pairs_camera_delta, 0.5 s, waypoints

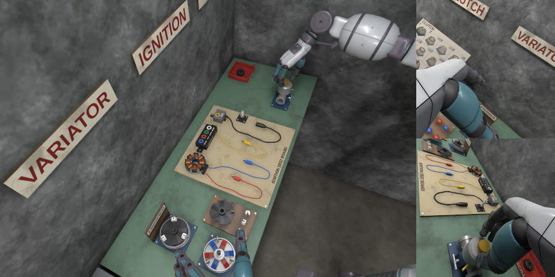R 346 -260 1133, 4 58 81, -93 33 -19, 35, tips 21 30 153, 34 86 155, 9 86 155. L 7 243 573, -28 -39 88, 94 -29 17, 119, tips 21 13 152, 30 -130 154, 6 -130 154. Base. Camera 921, -7 -58 -81

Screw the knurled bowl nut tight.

R: position x=-2 y=+0 z=+0 rotation rx=-2.0 ry=-22.9 rz=-31.6 grip=-17 thumb thumb_x=+0 thumb_y=+5 thumb_z=+0 index index_x=+0 index_y=-12 index_z=+0 middle middle_x=+0 middle_y=-10 middle_z=+0 | L: position x=+0 y=+0 z=+0 rotation rx=+0.0 ry=+0.0 rz=+0.0 | base forward=+0 left=+0 turn_left=+0.0
